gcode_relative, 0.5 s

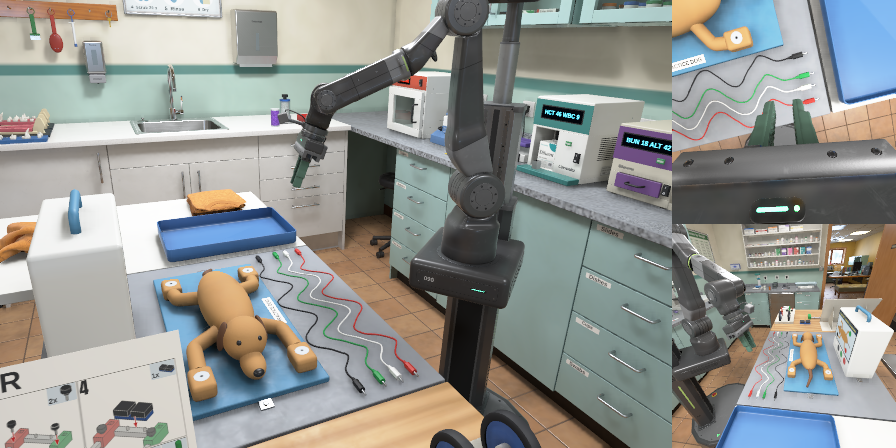R 262 -423 236, 23 -25 -94, -73 -68 0, 19. Base. Camera 1307 224 583, -83 -42 -35, -46 89 2

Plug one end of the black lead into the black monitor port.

G91 G1 X9.8 Y-19.9 Z-19.0 A-1.6 B-1.6 C-16.2 S18.8
